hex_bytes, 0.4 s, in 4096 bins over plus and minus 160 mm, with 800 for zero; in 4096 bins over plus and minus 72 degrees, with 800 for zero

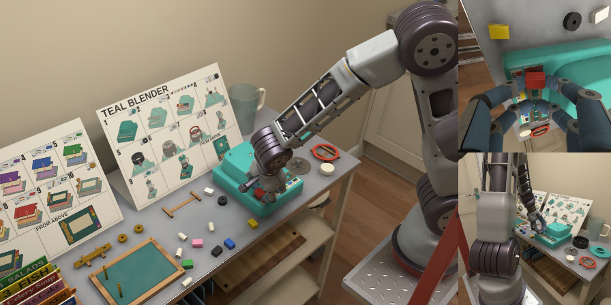R 120 843 879, 4 91 42, -64 -30 71, 21, tips 18 -18 147, 18 20 147, -18 8 144, -18 -10 144. Base. Camera 924, 2 63 77, 100 -2 0

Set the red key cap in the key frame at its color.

800800800800800800D908007A881B80087782B8008078028008027FE800800800
